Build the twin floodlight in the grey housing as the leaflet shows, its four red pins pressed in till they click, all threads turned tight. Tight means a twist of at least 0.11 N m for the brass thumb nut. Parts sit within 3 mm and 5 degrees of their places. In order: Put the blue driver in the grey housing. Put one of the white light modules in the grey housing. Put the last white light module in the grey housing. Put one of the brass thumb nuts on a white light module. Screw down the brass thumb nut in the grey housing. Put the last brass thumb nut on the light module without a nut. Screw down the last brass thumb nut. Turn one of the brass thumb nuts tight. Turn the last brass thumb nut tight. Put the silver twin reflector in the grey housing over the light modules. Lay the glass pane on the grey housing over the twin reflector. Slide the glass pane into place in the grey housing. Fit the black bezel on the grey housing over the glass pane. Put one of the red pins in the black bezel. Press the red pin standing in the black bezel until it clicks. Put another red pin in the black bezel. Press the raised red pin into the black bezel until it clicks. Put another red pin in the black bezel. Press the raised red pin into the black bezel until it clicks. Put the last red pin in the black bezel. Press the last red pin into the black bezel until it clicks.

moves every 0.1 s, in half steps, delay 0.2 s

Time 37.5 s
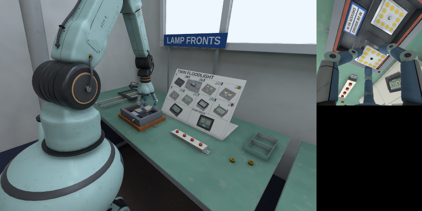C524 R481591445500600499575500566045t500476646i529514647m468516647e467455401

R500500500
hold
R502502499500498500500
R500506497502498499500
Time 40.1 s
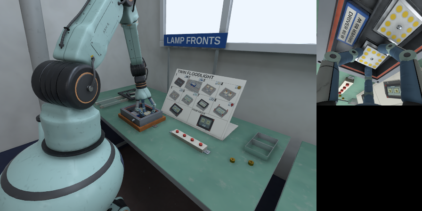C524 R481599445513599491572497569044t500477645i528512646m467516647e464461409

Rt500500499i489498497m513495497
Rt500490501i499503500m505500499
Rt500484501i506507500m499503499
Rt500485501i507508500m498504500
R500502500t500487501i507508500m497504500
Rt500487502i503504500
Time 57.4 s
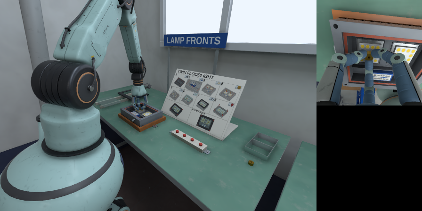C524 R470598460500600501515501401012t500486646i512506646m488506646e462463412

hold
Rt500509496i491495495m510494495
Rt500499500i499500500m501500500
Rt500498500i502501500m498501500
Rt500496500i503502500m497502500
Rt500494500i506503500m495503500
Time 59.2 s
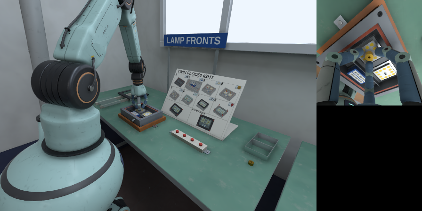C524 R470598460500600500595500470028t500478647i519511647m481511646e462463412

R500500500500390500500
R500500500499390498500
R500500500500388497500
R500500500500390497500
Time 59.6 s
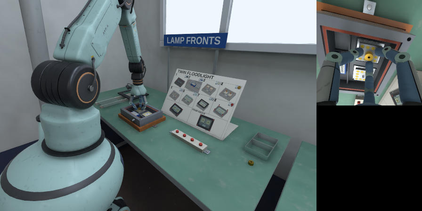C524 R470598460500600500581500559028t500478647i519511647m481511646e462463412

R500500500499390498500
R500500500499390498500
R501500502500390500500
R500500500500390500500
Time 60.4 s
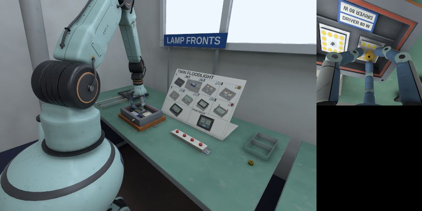C524 R470598460500600501434500575028t500478647i519511647m481511646e462463412

R500500500500388500500
R500502500500388497500
R500500500500390497500
R500500500500390497500
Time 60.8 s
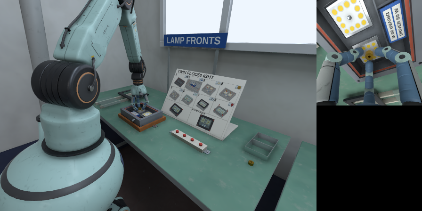C524 R470598460500600501400500502028t500478647i519511647m481511646e462463412

R500500500500390497500
R500500500499390498500
R500500500499390498500
R500502500500414500500
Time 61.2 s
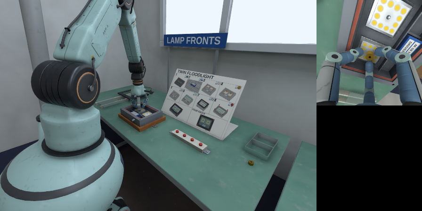C524 R470598460500600500431500428028t500478647i519511647m481511646e462463412

R500508500500458500500
R500510500
hold
hold
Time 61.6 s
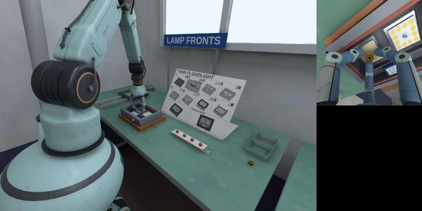C524 R470598460500600500464500407027t500478647i519511646m481511646e462464413

Rm499500501
Ri501501501
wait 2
R500500500
R500498500m498501501
R500498500i501501501
R500498500t500505500i496498500m504498500
Ri495497500m505497500
Rt500505500i495497500m505497500
Rt500505500i495497500m505497500
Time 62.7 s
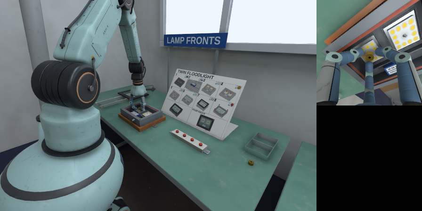C524 R470598460500600500463500407027t500479647i519511647m481511647e462463412

Rt500505500i495497500m505497500
Rt500505500i499499499m505497499
Rt500503498i494496497m506497497
Rt500509495i486492492m513493492
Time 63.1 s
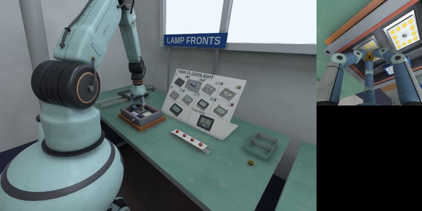C524 R470598460500600500463500407015t500485647i514508648m486508648e462463412

Rt500511493i483490490m515491490
Rt500511494i484491491
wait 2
R500498500500506500500m514492492
R500498500501546502500
R500500500501588502500
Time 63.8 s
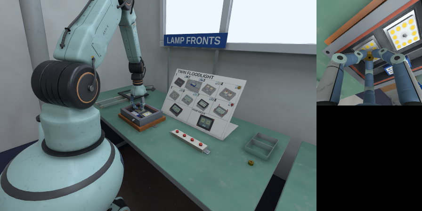C524 R470598460500600500463500407012t500487646i513507647m488507646e462463412

R500500500500606500500i484491490m515491491
R500498500498610501500t500513494i482490489m517490490
R500498500500610503500t500514492i480489487m518489488
R500500500501610502500t500515492i479489487m519488487
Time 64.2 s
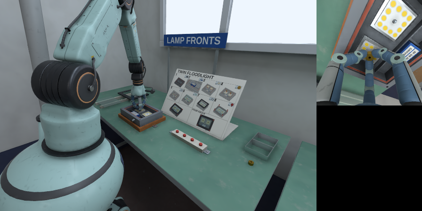C524 R470598460500600500415501447012t500486646i513507647m488507646e462463412

R500500500501610502500
R500498500500610503500
R500498500500612503500
R498500501498612501500
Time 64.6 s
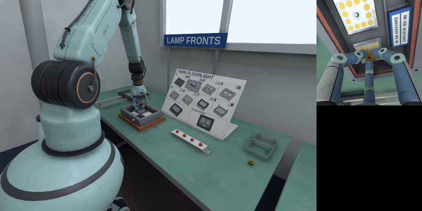C524 R470598460500600501404500526012t500487646i513507647m488507646e462463412

R498500501498610501500
R498498501501610502500
R498498501501610502500
R500500503501610502500
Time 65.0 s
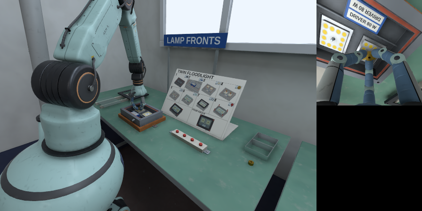C524 R470598460500600500455500589012t500486646i513506647m488506646e462463412

R501500502500610503500
R500498500500610503500
R500500500500610500500
R501500502500610500500
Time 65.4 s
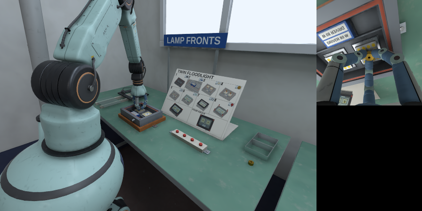C524 R470598460500600501535500594012t500486646i513506646m488506646e462463412

R501498502501610502500i479491487m519489488
R501500502501610502500
R501500502500612503500
R501500502500610503500
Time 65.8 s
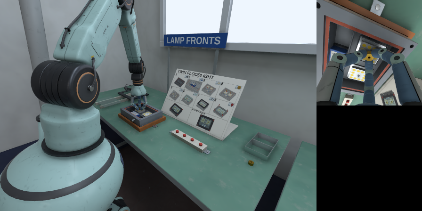C524 R470598460500600501593500538012t500486646i512507646m488506646e462463412

R501500502501612502500
R500500500500610500500
R500500500500610500500i481489488
R501500502501610502500
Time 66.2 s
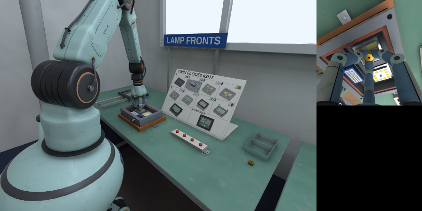C524 R470598460500600501594500467012t500486646i512507646m488506646e462463412

R501500502501610502500
R500500500500604503500
R500500500498566501500
R501500502500524500500
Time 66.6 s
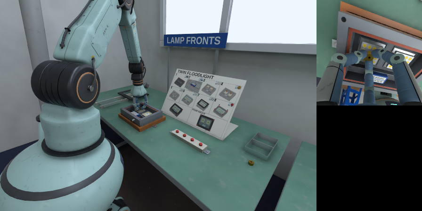C524 R470598460500600501531501405012t500486646i512507646m488507646e462463412

Rt500513493i483492490m516490490
Rt500512494i485493491m514491491
Rt500509495i488494493m512493493
R500500500t500503499i496497498m504497498
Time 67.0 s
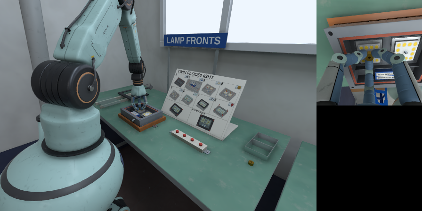C524 R470598460500600501512501401012t500486646i512507646m488507646e462463412

Rt500499500i501500500m499500500
Rt500497500i503501500m498501500
Rt500495500i504502500m496502500
Rt500493500i506503500m494504500
Rt500495500m494504500
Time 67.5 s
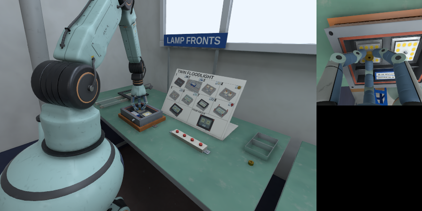C524 R470598460500600501512501401017t500484646i515508647m486508647e462463412

Ri503502500
R500500500500492500500
R500500500500454500500m500501500
R500498500499414498500m501500500
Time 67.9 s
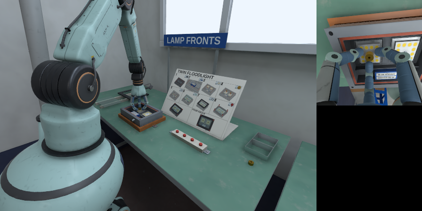C524 R470598460500600501513501401028t500478646i519511646m480511646e462463412

R500498500500394497500
R500500500502390499500m501499500
R500500500500390500500
R500500500499388498500
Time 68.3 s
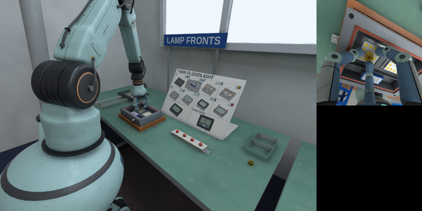C524 R470598460500600501576500435029t500478646i519511647m481511646e462463412

R500500500500390497500
R500500500502390499500
R500500500500390500500
R500500500499390498500
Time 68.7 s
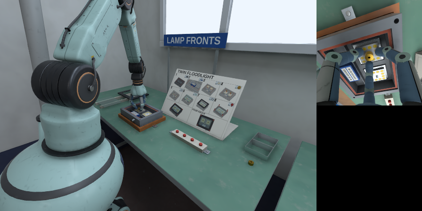C524 R470598460500600501599500512028t500478646i519511647m481511646e462463412

R500500500500390497500
R500500500502388499500
R500500500499388498500
R500500500499390498500
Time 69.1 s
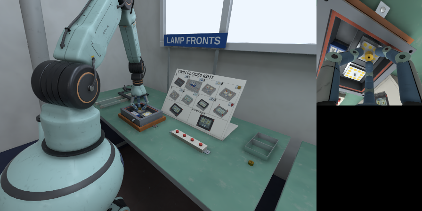C524 R470598460500600501558499582028t500478646i519511647m481511646e462463412

R500500500499390498500
R500500500502390499500
R500500500502390499500
R500500500500390497500
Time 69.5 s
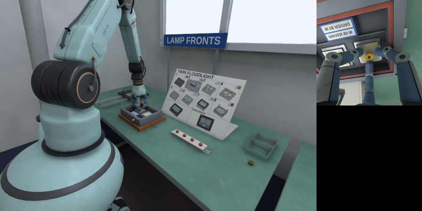C524 R470598460500600501479499598028t500478646i519511646m481511646e462463412

R500500500499390498500
R500500500499390498500
R501500502500390497500
R500500500500390497500
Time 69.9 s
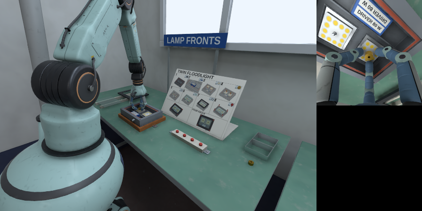C524 R470598460500600500414500551028t500478646i519511646m481511646e462463412

R500500500499390498500
R500500500500392500500
R500500500502392499500
R500500500500388497500
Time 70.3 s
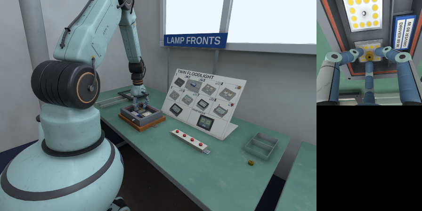C524 R470598460500600500404500472028t500478646i519511646m481511646e462463412

R500500500500388497500
R500500500500398500500
R500500500500436500500
R500500500500476500500
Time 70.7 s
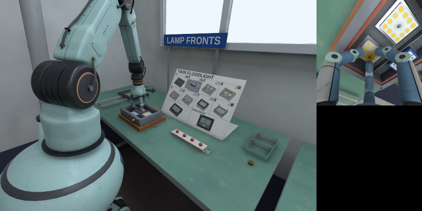C524 R470598460500600501447501415028t500478646i519511646m481511646e462463412

hold
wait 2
Rt500504500i496498500m504498500
hold
Rt500504500i496498500m504498500
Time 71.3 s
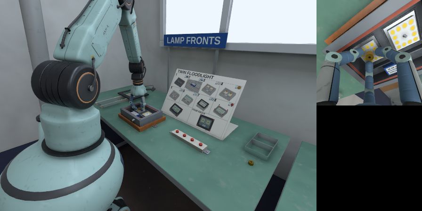C524 R470598460500600500464500407028t500478646i519511647m481511646e462463412

Rt500504500i496497500m504497500
Rt500504500i496497500m504497500
Rt500504500i496497500m504497500
Rt500504501i499500500m501500500
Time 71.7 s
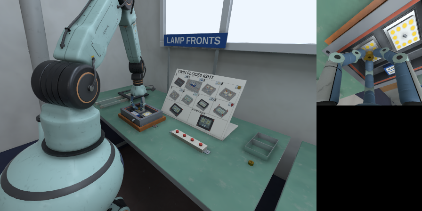C524 R470598460500600500464500407017t500484646i514508647m486508647e462463412

Rt500505498i492496496m508496496
R500500500t500510494i485491491m515491491
Rt500515491i479488486m521488486
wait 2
R500498500500508500500
R500498500500542500500t500514492
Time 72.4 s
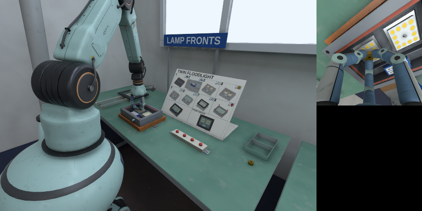C524 R470598460500600500464500407012t500487646i512507646m488507646e462463412

R500498500500580500500
R500498500500600500500
R500498500501604502500
R500498500501604502500
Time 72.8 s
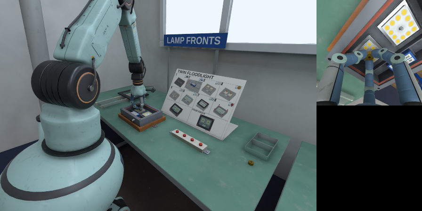C524 R470598460500600500430500428012t500487646i513507646m488507646e462463412

R500498500500604503500
R500498500500604503500
R500498500498604501500
R500498500498604501500
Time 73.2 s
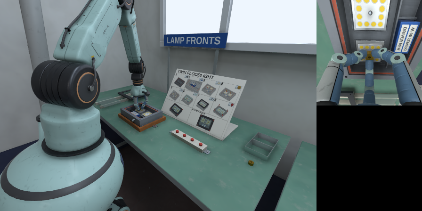C524 R470598460500600501400500498012t500486646i513506646m489507646e462463412

R500498500501604502500
R500498500501602502500i480491488m518488488
R500498500500604503500
R500498500500604503500
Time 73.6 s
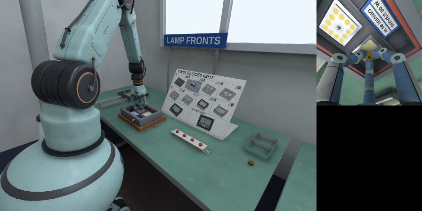C524 R470598460500600501427499568012t500486646i513506646m489507646e462463412

R500498500500604500500
R500498500500602500500
R500498500500604503500
R500498500500604503500
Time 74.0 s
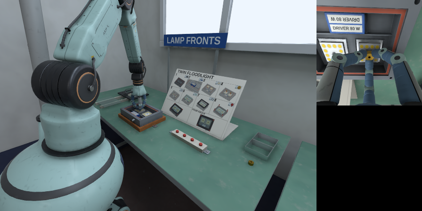C524 R470598460500600501496499600012t500486646i513507646m488507646e462463412

R500498500501604502500
R500498500501602502500
R500498500500604503500
R501498502498604501500
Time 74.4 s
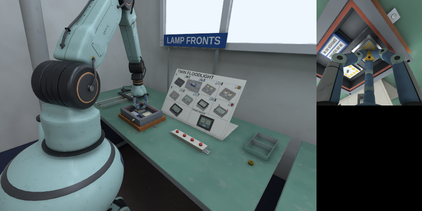C524 R470598460500600501560500580012t500486646i512507646m488506646e462463412

R501498502500604500500
R500498500501602502500
R500498500501602502500
R500498500498604501500
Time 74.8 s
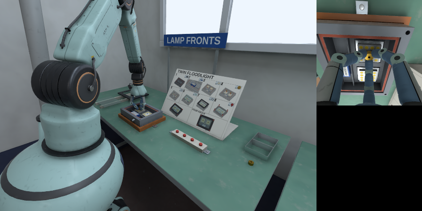C524 R470598460500600500599500515012t500486646i512507646m488506646e462463412

R500498500498604501500
R500498500501604502500
R500498500501604502500
R500498500500604500500
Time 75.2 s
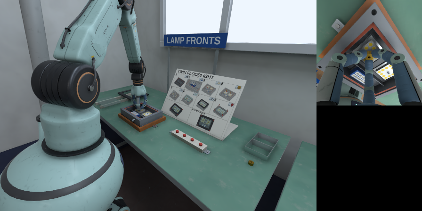C524 R470598460500600500582500442012t500486646i512507646m488506646e462463412

R500498500500596500500
R500498500500560500500
hold
R500498500500504500500
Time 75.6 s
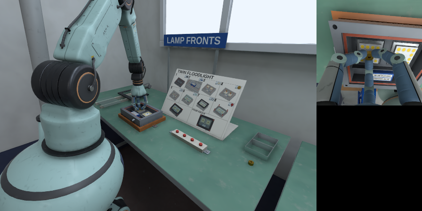C524 R470598460500600501514501401012t500486646i512507646m488506646e462463412

hold
hold
hold
hold
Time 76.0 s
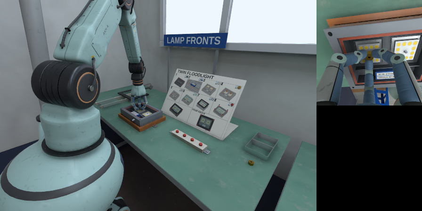C524 R470598460500600500510500401012t500486646i512507646m488506646e462463412

R500496500
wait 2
Rt500511494i485492491m515492491
Rt500504498i495497497m505497497
Rt500499500i501501500m499500500
Rt500497500i502502500m497501500
Rt500495500i504502500m496502500
Rt500493500i505503500m494504500
Rt500495500m496503500
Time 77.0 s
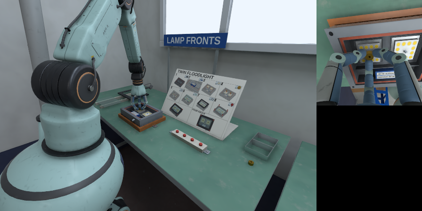C524 R470598460500600501510501401018t500483646i515509646m485508647e462463412

hold
R502500499500492500500
R502500499500456500500
R500498500500420500500
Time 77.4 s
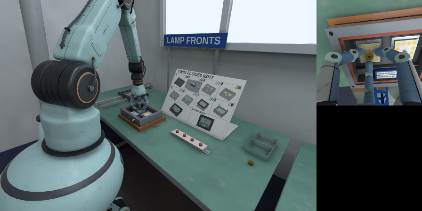C524 R470598460500600501512501401028t500478646i519511647m481511647e462463412

R500498500500400500500
R500500500500398497500
R500500500500396497500
R500500500499398498500
